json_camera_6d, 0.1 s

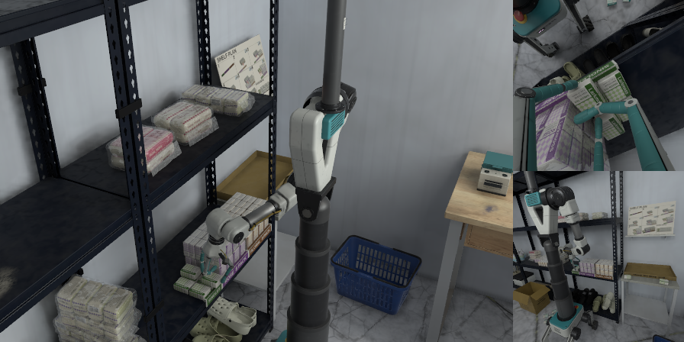R -180 412 2111, -17 81 56, -98 -13 -12, 79, tips 0 -49 199, -31 -18 157, -45 26 199. Base. Camera 2117, 0 -87 -49
{"arm": {"position": [-0.180, 0.412, 2.111], "rotation": [0.026, 0.576, -0.817, -0.985, -0.126, -0.121], "gripper": 0.079, "thumb": [0.000, -0.049, 0.199], "index": [-0.031, -0.018, 0.157], "middle": [-0.045, 0.026, 0.199]}, "base": [0.000, 0.000, 0.000]}

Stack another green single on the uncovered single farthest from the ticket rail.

{"arm": {"position": [-0.184, 0.409, 2.109], "rotation": [0.030, 0.599, -0.800, -0.973, -0.164, -0.160], "gripper": 0.078, "thumb": [0.000, -0.050, 0.200], "index": [-0.031, -0.017, 0.157], "middle": [-0.045, 0.026, 0.199]}, "base": [0.000, 0.000, 0.000]}
